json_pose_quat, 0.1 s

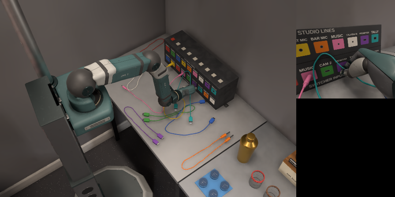R 676 129 50, 58 58 -57, 80 -54 26, 0, tips 15 41 125, 17 51 125, 6 44 73. Base. Camera -37 -884 1497, 24 57 -78, 89 -46 -6
{"arm": {"position": [0.676, 0.129, 0.050], "rotation": [0.107, -0.751, -0.468, -0.453], "gripper": 0.000, "thumb": [0.015, 0.041, 0.125], "index": [0.017, 0.051, 0.125], "middle": [0.006, 0.044, 0.073]}, "base": [0.000, 0.000, 0.000]}

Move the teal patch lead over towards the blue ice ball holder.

{"arm": {"position": [0.677, 0.135, 0.064], "rotation": [0.090, -0.745, -0.491, -0.442], "thumb": [0.016, 0.052, 0.123], "index": [0.018, 0.042, 0.123], "middle": [0.006, 0.044, 0.070]}}
